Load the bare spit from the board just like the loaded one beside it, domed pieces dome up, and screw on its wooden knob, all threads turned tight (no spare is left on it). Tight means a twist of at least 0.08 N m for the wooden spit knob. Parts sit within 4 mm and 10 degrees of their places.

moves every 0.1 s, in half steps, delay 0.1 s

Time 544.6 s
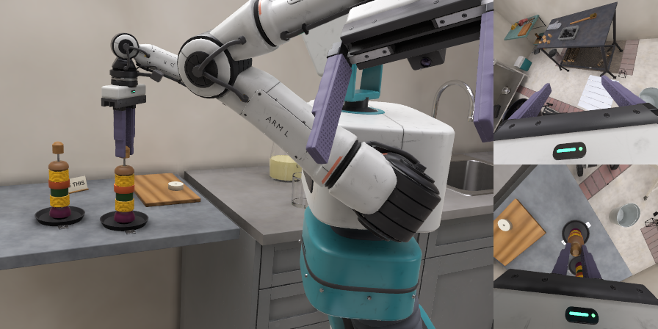C515 R427579558500600500449500414025e496536576 L531521347474566429424531557128e490511428

R498500501500610500500
R500500503500610500500
R500500503500610500500
R500500503500610500500
R501500502500610500500
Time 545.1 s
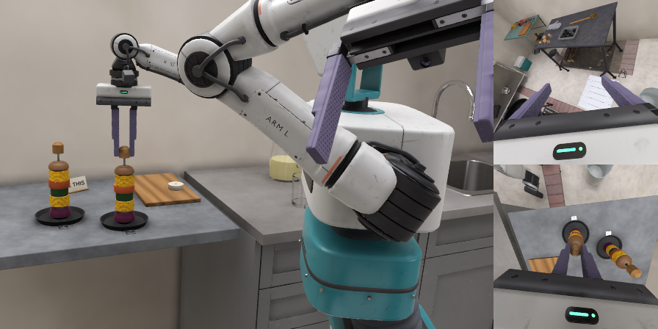C515 R427579557500600500400500501025e496536576 L531521347474566429424531557128e490511428

R501500502500610500500
R501500502500610500500
R501500502500612500500
R501500502500612500500
R501500502500610500500
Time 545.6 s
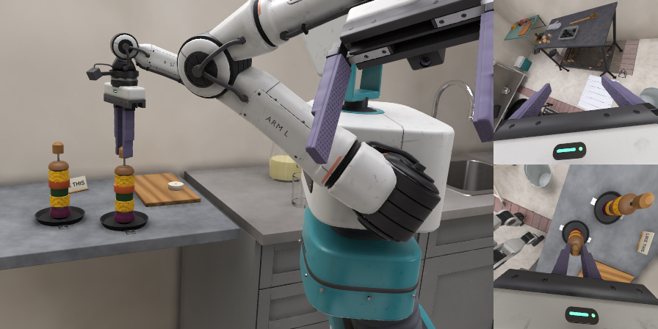C515 R427579558500600500451500587025e496536576 L531521347474566429424531557128e490511428

R501500502500610500500
R501500502500610500500
R501500502500610500500
R501500502500610500500e504492502
R501500502500610500500
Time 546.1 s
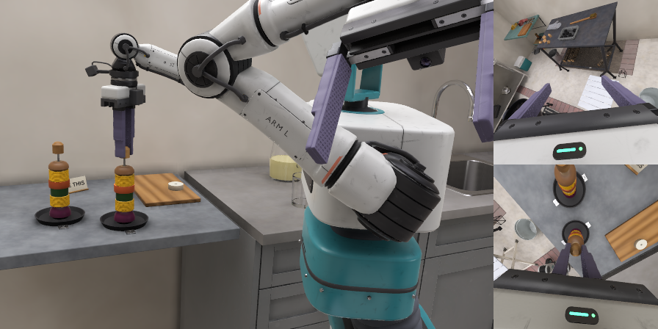C515 R427579558500600500551500586025e496535576 L531521347474566429424531557128e490511428

R502500499500610500500
R500500500500610500500
R500500500500610500500
R500500500500612500500
R500500500500612500500
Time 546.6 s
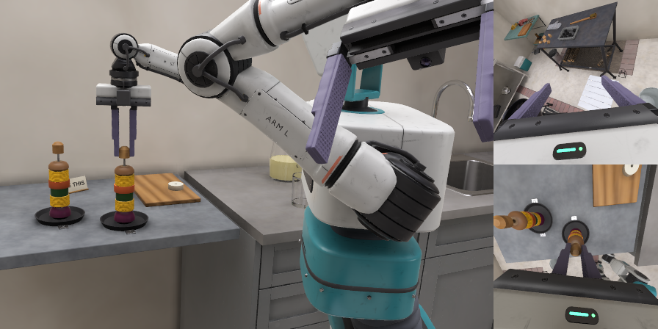C515 R427579558500600500600500500026e496535576 L531521347474566429424531557128e490511428

R500500500500612500500
R500500500500604500500
R500500500500566500500
R500500500500524500500
R500500500500506500500
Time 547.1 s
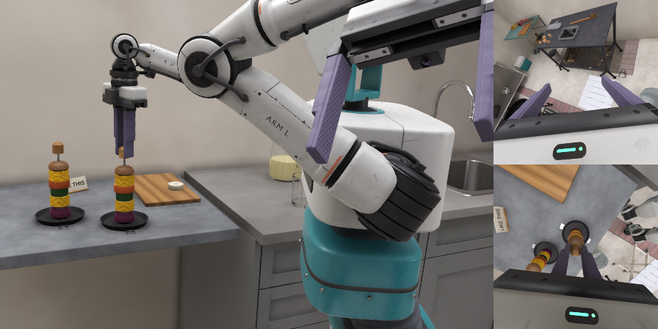C515 R427579558500600500569500428026e496535576 L531521347474566429424531557128e490511428

hold
hold
R500500500500502500518
hold
hold
hold
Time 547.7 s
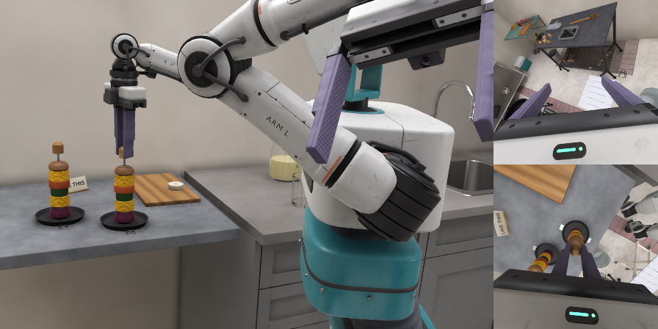C515 R427579558500600500568500427044e496535576 L531521347474566429424531557128e490511428

hold
hold
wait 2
R500466500
R502434499e503450479
R512424495500498500500e514436483
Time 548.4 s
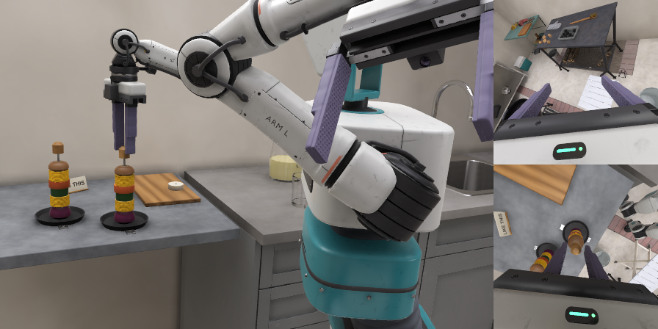C515 R427572558500600500568500427044e496530574 L531521348474565429424531557128e490511428

R527432495500494500500e523448499
R546454492500484500500e538462523
R565474489500472500500e552470542
R582488485500466500500e564472550
R589494481500466500500e569470546
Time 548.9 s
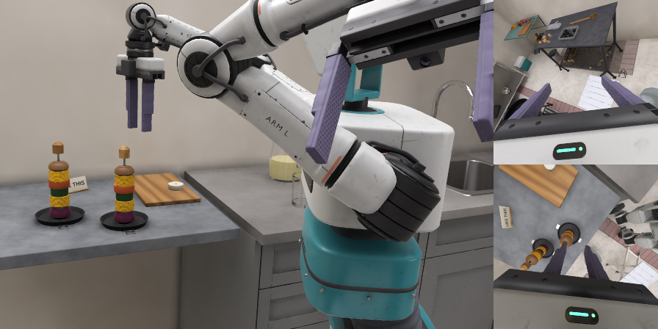C515 R441561555499600501581501441044e508518581 L531521348474566429424531557128e490511428

R576498484499472498500e558476534
R555498487499480498500e540486521
R529500494499488498500e519494510
hold
hold
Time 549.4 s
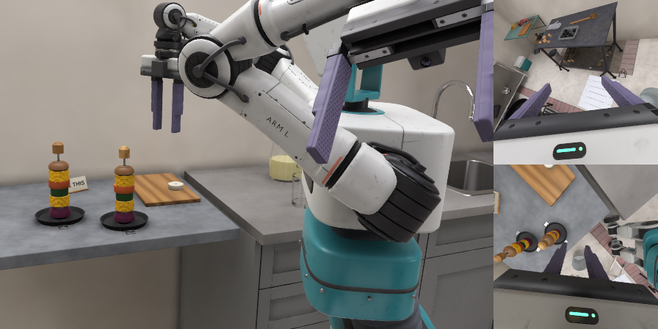C515 R454561552499600500589501455044e518515587 L531521347474566429424531557128e490511428

hold
hold
hold
hold
hold
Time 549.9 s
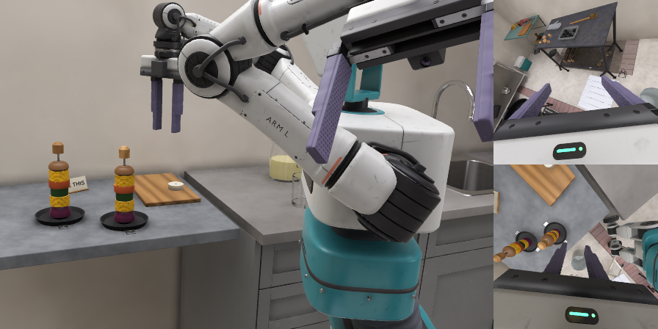C515 R454561552500600500589500455044e517515587 L531521347474566429424531557128e490511428

hold
hold
hold
hold
hold
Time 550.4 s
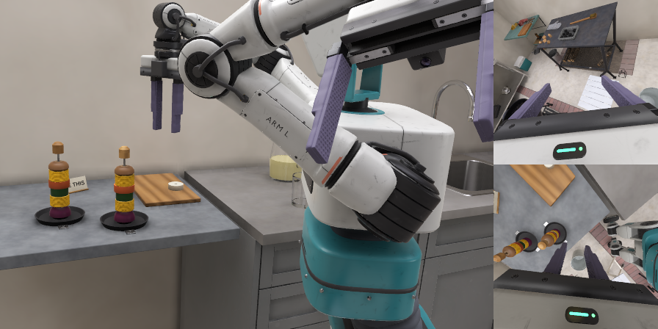C515 R454561552500600500589500455044e517515587 L531521347474566429424531557128e490511428

done
